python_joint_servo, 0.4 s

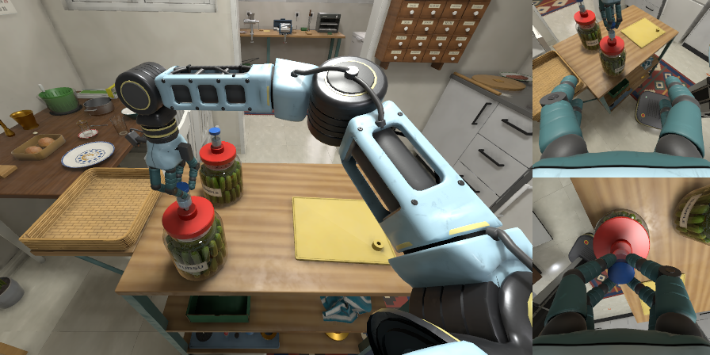R joints 112 17 -107 72 114 -87 101, 537 -46 302, -1 0 -100, 65 -76 0, 11, tips 19 -13 130, 19 14 130, -19 15 130, -19 -15 130. L joints 28 69 10 111 -57 94 -125, 405 286 427, 19 -77 -60, -96 -26 3, 112, tips 19 66 131, 19 -66 131, -19 -66 131, -19 66 131. Torso joints 762. Base. Head -31 41. Camera 128 -21 652, 64 -40 -66, -52 -86 2
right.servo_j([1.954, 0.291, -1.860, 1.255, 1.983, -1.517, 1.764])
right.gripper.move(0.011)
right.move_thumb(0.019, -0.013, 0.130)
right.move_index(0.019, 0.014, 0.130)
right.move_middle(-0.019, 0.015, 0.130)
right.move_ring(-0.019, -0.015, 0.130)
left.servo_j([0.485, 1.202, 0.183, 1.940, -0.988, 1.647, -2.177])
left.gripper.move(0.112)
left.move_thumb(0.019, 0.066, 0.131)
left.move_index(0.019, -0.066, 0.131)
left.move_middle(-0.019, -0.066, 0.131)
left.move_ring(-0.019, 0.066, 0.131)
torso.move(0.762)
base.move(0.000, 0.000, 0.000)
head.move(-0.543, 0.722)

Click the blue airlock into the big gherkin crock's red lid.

right.servo_j([1.932, 0.295, -1.867, 1.265, 1.968, -1.495, 1.767])
right.gripper.move(0.000)
right.move_thumb(0.018, -0.003, 0.126)
right.move_index(0.020, -0.004, 0.122)
right.move_middle(-0.018, -0.002, 0.123)
right.move_ring(-0.018, 0.003, 0.122)
left.servo_j([0.489, 1.203, 0.178, 1.938, -0.988, 1.646, -2.178])
